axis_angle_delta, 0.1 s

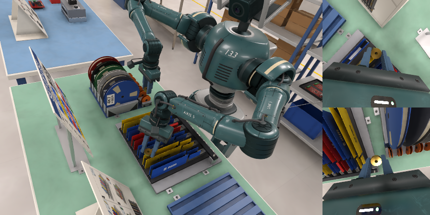R 331 -153 144, 1 0 -100, -1 -100 0, 29. L 481 137 112, 29 16 -94, 54 -84 2, 29. Base. Camera 795 549 783, -47 -59 -66, -84 52 14

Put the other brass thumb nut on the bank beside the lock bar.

right position: 0.0 0.0 0.0; rotation: -0.58 -0.81 -0.03 0.1; gripper: 0.0
left position: -4.6 1.9 0.1; rotation: 0.00 0.08 1.00 10.1; gripper: 0.0
base: 0.0 0.0 0.0
